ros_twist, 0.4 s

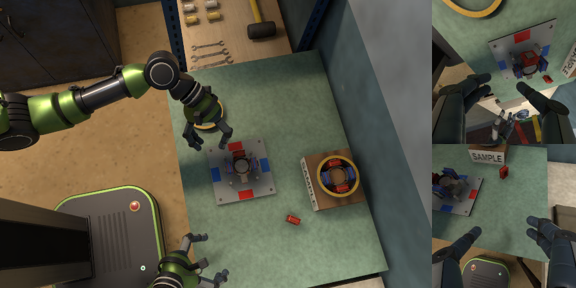R 457 -133 108, 63 14 -76, 26 -97 3, 76, tips 0 -47 146, 12 46 147, -12 46 147. L 507 140 122, 6 -49 -87, 92 -32 24, 42, tips 0 30 145, 12 -30 147, -12 -30 147. Base. Camera 468 -118 982, 6 28 -96, 98 -20 0

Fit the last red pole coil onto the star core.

right_twist: {linear: {x: 0.199, y: 0.034, z: -0.036}, angular: {x: -0.06, y: 0.01, z: 0.43}}
right_gripper: {position: 0.054}
right_thumb: {thumb_x: 0.000, thumb_y: 0.029, thumb_z: -0.002}
right_index: {index_x: 0.000, index_y: -0.023, index_z: -0.003}
right_middle: {middle_x: 0.000, middle_y: -0.023, middle_z: -0.003}
left_twist: {linear: {x: -0.183, y: 0.040, z: 0.017}, angular: {x: 0.00, y: 0.00, z: 0.00}}
left_gripper: {position: 0.043}
left_thumb: {thumb_x: 0.000, thumb_y: 0.000, thumb_z: 0.000}
left_index: {index_x: 0.000, index_y: 0.000, index_z: 0.000}
left_middle: {middle_x: 0.000, middle_y: 0.000, middle_z: 0.000}
cmd_vel: {linear: {x: 0.000, y: 0.000}, angular: {z: 0.000}}
